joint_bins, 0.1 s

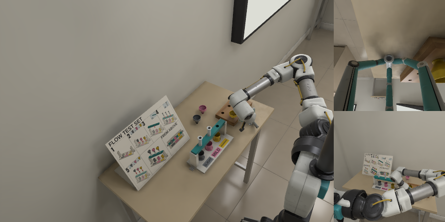R joints 122 66 -127 128 -108 106 -92, 371 -422 18, 1 -61 -79, 87 -39 31, 19, tips 0 -16 199, 13 7 199, -14 8 199. Torso joints 295. Base. Camera 107 629 1133, 47 -54 -69, -82 -57 -11

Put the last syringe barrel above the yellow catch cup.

129 128 129 128 129 129 128 6 128 128 128 128 128 128 128 128 128 128 128 128 128
